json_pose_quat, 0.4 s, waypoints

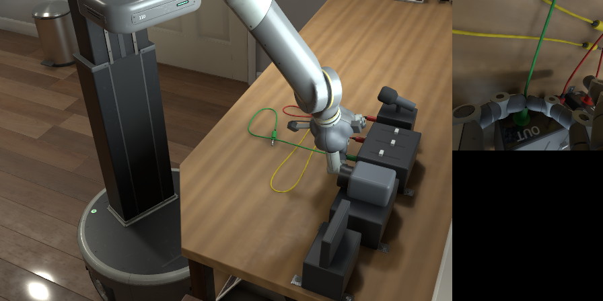R 656 200 40, -4 46 -89, -49 76 42, 0, tips 0 -14 158, 30 95 176, 0 7 159, -30 95 176. Base. Camera 1281 -642 856, -63 48 -61, 63 77 -4
{"arm": {"position": [0.656, 0.200, 0.040], "rotation": [0.041, -0.251, 0.938, 0.236], "gripper": 0.000, "thumb": [0.000, -0.014, 0.158], "index": [0.030, 0.095, 0.176], "middle": [0.000, 0.007, 0.159], "ring": [-0.030, 0.095, 0.176]}, "base": [0.000, 0.000, 0.000]}

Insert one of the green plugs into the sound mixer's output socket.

{"arm": {"position": [0.651, 0.199, 0.039], "rotation": [0.039, -0.250, 0.938, 0.236], "gripper": 0.014, "thumb": [0.000, -0.021, 0.158], "index": [0.030, 0.121, 0.160], "middle": [0.000, 0.018, 0.160], "ring": [-0.030, 0.120, 0.161]}, "base": [0.000, 0.000, -0.001]}
